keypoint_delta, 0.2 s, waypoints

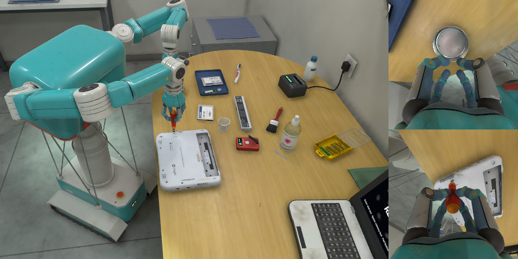R -54 800 897, 0 100 0, 51 0 -86, 17, tips 0 -15 121, 14 0 122, 0 15 122, -16 0 122. L -82 834 1214, 0 100 0, 15 0 -99, 22, tips 0 18 123, 18 0 123, 0 -18 123, -18 0 123. Base. Camera 1674, 2 69 72, 100 -3 0

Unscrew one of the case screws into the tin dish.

R501499500515501491479501510t501530476i460506462m505460462r539508466 L500500500500499504501500495t500499500i500500500m500500500r500500500 B500500500
